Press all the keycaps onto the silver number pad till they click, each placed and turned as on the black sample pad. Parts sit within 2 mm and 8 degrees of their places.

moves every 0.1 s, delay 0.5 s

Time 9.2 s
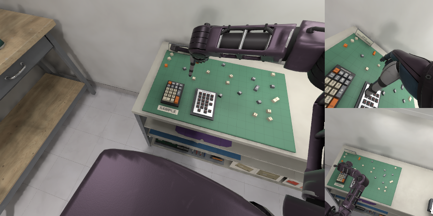C562 R530603354500600500537501593060t513489603i513588604m505537562r491533556l482533550e573538291

R498515499t500513500i500492499
R498517499t500512500i500492499
R498517499t500513500i500490500
R498518498t500512500i500488500
R498518498t500510500i500488500
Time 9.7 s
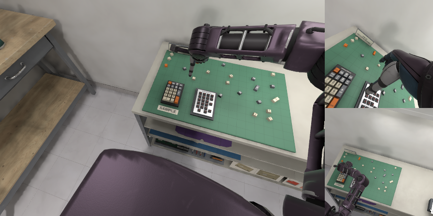C562 R530604353500600500537500593052t513494604i513582606m505537562r491533556l482533550e572538291

R498518498t500508500i500494500e497509502
R498518499t500502500i500495500
R498517499t500503500
R498517499t500508498i501489498m500500499r500501499l500500499
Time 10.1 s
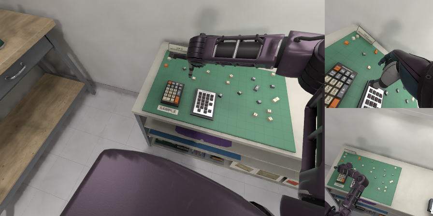C562 R530609353501600500537499593033t513508605i513571605m505537562r491533556l482533550e572542292

R498513499t500501500i500498500m500499500r500501500
R498510498t499500500i500501500m500500501l500499500
Rt500497501m500500501l500500501
hold
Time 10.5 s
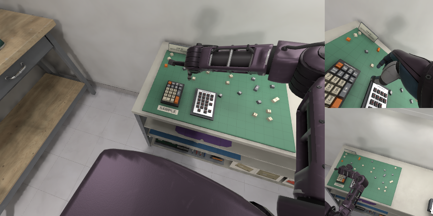C562 R530618353501600500537499593015t513520605i513559606m505537562r491533556l482533550e571547293

Ri499501500
hold
hold
R510501497500498500500
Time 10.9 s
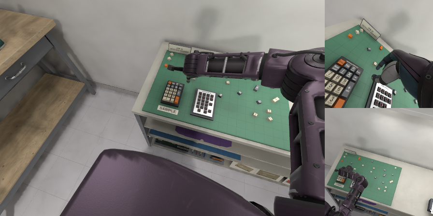C562 R529623353501600500537500593008t513524604i513553605m505536562r491534555l482533550e570551293

R523503494500495500500
R542505490500491500500e536495480
R555507487500488500500e543493473
R564508485500487500500e546493466
R565508484500487500500
R564508484500486500500
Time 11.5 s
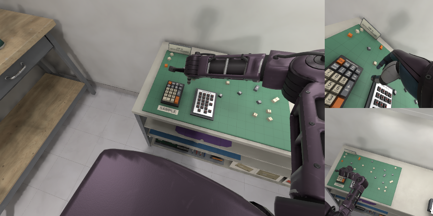C562 R530624352500600500536499593012t513522605i512556605m505537563r491534556l482533551e571551293

R564508484500486500500e535501461
R565507485500486500500e531505461
R563508485500487500500e525509465
R557507486500488500500e519509470
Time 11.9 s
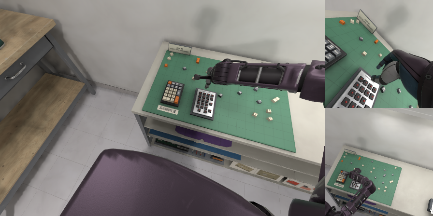C562 R549626348500600501523499597012t513522605i512556605m505537563r491534556l482533551e586549283

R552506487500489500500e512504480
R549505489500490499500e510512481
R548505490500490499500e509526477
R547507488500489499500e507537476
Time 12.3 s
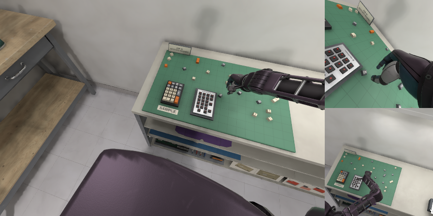C562 R578630342500600500502500600012t513522605i512556605m505537563r491534556l482533551e600549269

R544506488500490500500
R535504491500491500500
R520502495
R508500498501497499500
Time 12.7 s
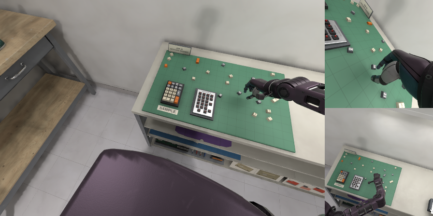C562 R598633338500600500488500599012t513522605i512556605m505537563r491534556l482533551e606552259

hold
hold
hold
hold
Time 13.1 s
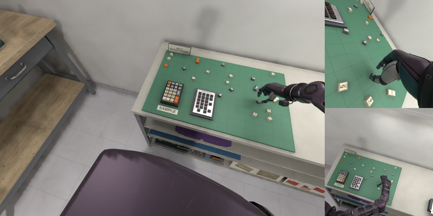C562 R614635334499600500476500597012t513522605i512556605m505537563r491534556l482533551e607564253

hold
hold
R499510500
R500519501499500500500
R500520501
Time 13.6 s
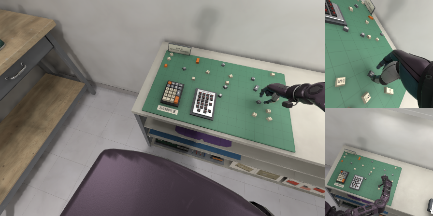C562 R616635334500600501475499597012t513522605i512556605m505537563r491534556l482533551e607566253

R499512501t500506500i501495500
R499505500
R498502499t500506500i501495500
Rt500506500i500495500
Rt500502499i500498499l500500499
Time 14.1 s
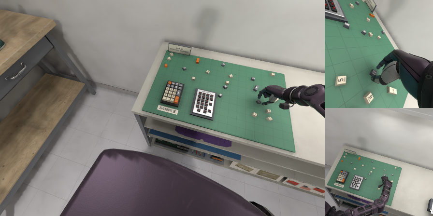C562 R616640334500600500475500597012t513522605i512556605m505537563r491534556l482533551e605568254

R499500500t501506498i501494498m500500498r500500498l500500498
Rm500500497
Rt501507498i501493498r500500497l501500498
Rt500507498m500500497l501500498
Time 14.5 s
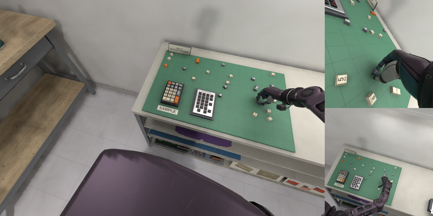C562 R616642334500600500475500597005t513526605i513552606m505537563r491534556l482533551e604571256

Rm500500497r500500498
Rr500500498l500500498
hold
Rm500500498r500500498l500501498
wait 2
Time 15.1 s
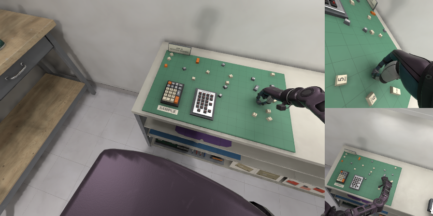C562 R616642334500600500475500597004t513528605i513551605m505537559r492534553l482533548e604571256

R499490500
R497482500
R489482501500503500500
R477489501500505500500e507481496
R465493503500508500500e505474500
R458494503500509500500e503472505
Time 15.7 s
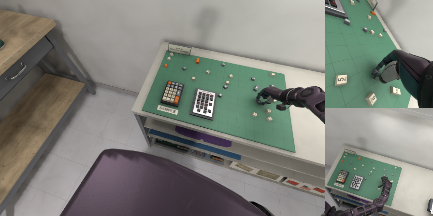C562 R616642334500600500475500597004t513528605i513551605m505537556r492534550l482534545e604571256

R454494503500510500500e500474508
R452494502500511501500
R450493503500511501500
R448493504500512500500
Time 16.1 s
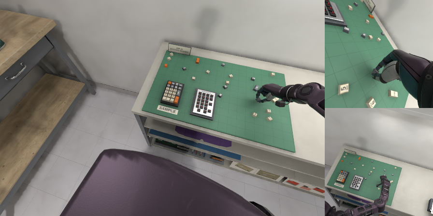C562 R611637335500600500479500598004t512528604i513551605m505537556r492534550l482534545e606565254

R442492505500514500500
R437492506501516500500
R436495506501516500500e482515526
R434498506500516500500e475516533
